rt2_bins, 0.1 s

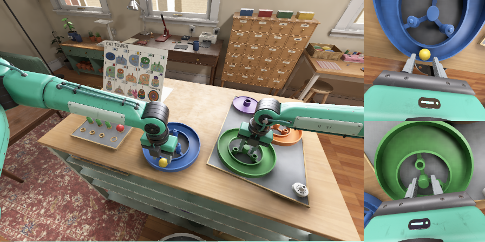R 491 -272 32, 1 1 -100, -44 -90 -1, 35. L 427 72 68, 1 1 -100, -30 -96 -1, 46. Base. Camera 136 -1 559, 70 0 -71, 0 -100 0

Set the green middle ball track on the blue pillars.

0 128 128 128 127 128 128 254 128 128 128 128 128 128 148 128 128 128
